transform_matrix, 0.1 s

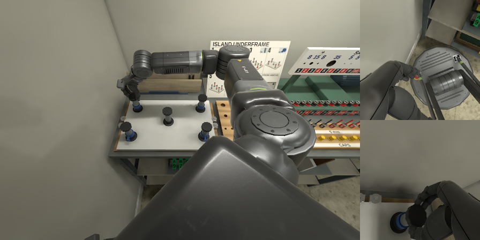R 538 -241 947, 0 0 -100, 98 22 0, 38, tips 14 20 124, 24 73 125, 6 72 125, -10 40 58, -21 40 53. L 101 145 789, -61 -35 -71, -75 -2 66, 96, tips 15 12 123, 21 -106 124, 4 -106 125, -13 -107 122, -28 -104 102. Base. Head -46 54. Camera 47 -54 1417, 40 -42 -81, -72 -69 1
right matrix: -0.217 0.976 0.000 0.538 0.976 0.217 0.001 -0.241 0.001 0.000 -1.000 0.947; gripper: 0.038; thumb: 0.014 0.020 0.124; index: 0.024 0.073 0.125; middle: 0.006 0.072 0.125; ring: -0.010 0.040 0.058; little: -0.021 0.040 0.053
left matrix: 0.249 -0.754 -0.608 0.101 -0.935 -0.024 -0.354 0.145 0.253 0.657 -0.711 0.789; gripper: 0.096; thumb: 0.015 0.012 0.123; index: 0.021 -0.106 0.124; middle: 0.004 -0.106 0.125; ring: -0.013 -0.107 0.122; little: -0.028 -0.104 0.102
base: 0.000 0.000 0.000
head: -0.803 0.942

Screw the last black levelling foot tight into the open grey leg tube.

right matrix: 0.258 0.966 0.001 0.539 0.966 -0.258 0.002 -0.242 0.002 0.001 -1.000 0.946; gripper: 0.023; thumb: 0.017 0.038 0.120; index: 0.023 0.063 0.123; middle: 0.006 0.064 0.122; ring: -0.010 0.041 0.057; little: -0.021 0.041 0.052
left matrix: 0.250 -0.754 -0.608 0.101 -0.934 -0.023 -0.356 0.145 0.254 0.657 -0.710 0.789
head: -0.801 0.939
